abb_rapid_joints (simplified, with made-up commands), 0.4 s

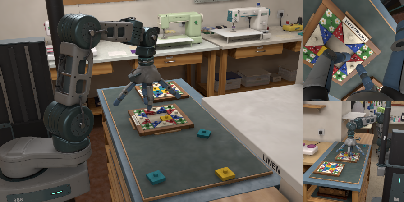R joints -73 -52 10 100 0 70 -53, -99 456 67, 0 0 -100, -100 4 0, 28, tips 0 -24 157, 124 0 138, 0 24 158, -124 0 138. Torso joints 499. Base. Camera 991 191 547, -89 23 -39, 26 96 -4
MoveAbsJ [-73.0,-51.8,9.8,100.1,-0.2,70.0,-52.8], v10, fine, tool0;
g_MoveTo 28.1;
Set_thumb [0.0,-23.5,157.4];
Set_index [123.6,0.0,138.2];
Set_middle [0.0,23.5,157.7];
Set_ring [-124.0,0.0,138.1];
Set_torso [499.0];
Set_base [0.0,0.0,0.0];

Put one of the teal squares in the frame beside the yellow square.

MoveAbsJ [-71.3,-40.6,12.1,94.7,0.1,73.2,-53.0], v300, fine, tool0;
g_MoveTo 30.7;
Set_thumb [0.0,-24.6,157.4];
Set_index [123.3,0.0,138.4];
Set_middle [0.0,24.7,157.6];
Set_ring [-124.2,0.0,137.8];
Set_base [0.2,0.0,0.0];
